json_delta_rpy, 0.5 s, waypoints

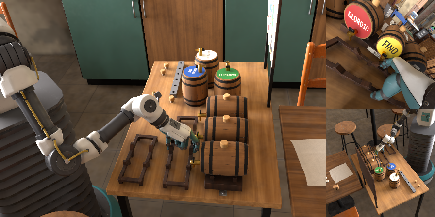R 429 -442 31, 0 0 -100, 70 -71 0, 78, tips 15 1 125, 24 94 126, 6 94 125, -10 40 60, -21 39 54. Base. Camera -93 -1210 918, 41 68 -60, 81 -58 -10

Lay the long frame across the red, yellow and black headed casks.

{"arm": {"position": {"x": -14.1, "y": 16.8, "z": 57.9}, "rotation": {"roll": -0.3, "pitch": -0.2, "yaw": 0.0}, "grip": 0.66, "thumb": {"thumb_x": 1.3, "thumb_y": 30.6, "thumb_z": -1.5}, "index": {"index_x": -0.9, "index_y": -14.9, "index_z": 1.0}, "middle": {"middle_x": -0.2, "middle_y": -14.4, "middle_z": -1.1}, "ring": {"ring_x": 0.0, "ring_y": 1.0, "ring_z": -2.5}, "little": {"little_x": -0.3, "little_y": 1.4, "little_z": -2.7}}}
